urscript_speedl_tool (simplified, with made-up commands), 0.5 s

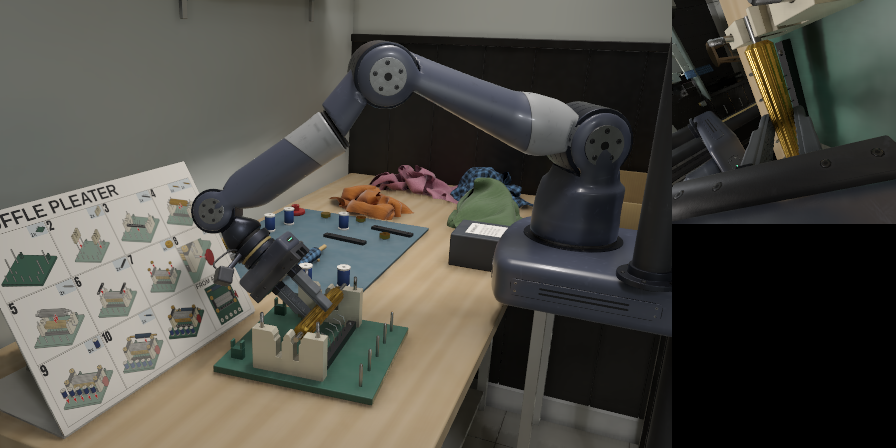R -21 433 902, 73 63 -26, -60 77 20, 25. Base. Camera 510, 1 31 95, 100 -2 0

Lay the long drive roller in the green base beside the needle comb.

speedl(in_tool([-0.002, 0.042, 0.033, 0.00, 0.00, 0.00]), a=5)
rq_move(255)
set_base([0.000, 0.000, 0.000])
